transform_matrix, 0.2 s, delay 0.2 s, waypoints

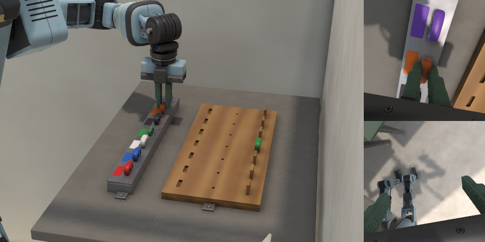R 331 -320 332, 0 0 -100, 0 -100 0, 110. L 248 531 55, -1 0 -100, 83 56 0, 12. Base. Camera 1327 -462 720, -64 63 -44, 70 72 1
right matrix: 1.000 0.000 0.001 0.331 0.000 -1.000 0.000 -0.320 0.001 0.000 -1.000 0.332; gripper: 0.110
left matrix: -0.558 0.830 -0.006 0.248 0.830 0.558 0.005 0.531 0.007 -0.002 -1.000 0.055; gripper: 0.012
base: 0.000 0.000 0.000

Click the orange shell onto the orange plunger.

right matrix: 1.000 0.000 0.000 0.331 0.000 -1.000 0.000 -0.320 0.000 0.000 -1.000 0.332
left matrix: -0.554 0.833 -0.001 0.249 0.833 0.554 0.001 0.530 0.001 -0.001 -1.000 0.050; gripper: 0.000
